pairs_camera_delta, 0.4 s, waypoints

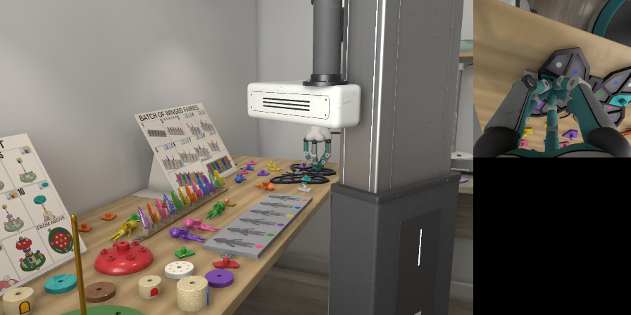R 310 22 1655, 2 98 21, -89 12 -44, 7, tips 0 -12 145, 11 -4 145, 7 9 145, -6 9 145, -11 -3 145. Base. Camera 407, -2 -98 -21

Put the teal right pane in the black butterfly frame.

position x=+0 y=+1 z=+1 rotation rx=+0.0 ry=+2.0 rz=+0.4 grip=-7 thumb thumb_x=+0 thumb_y=+14 thumb_z=-9 index index_x=-20 index_y=+7 index_z=-14 middle middle_x=-12 middle_y=-16 middle_z=-13 ring ring_x=+12 ring_y=-17 ring_z=-14 little little_x=+20 little_y=+6 little_z=-14 | base forward=+0 left=+0 turn_left=+0.0
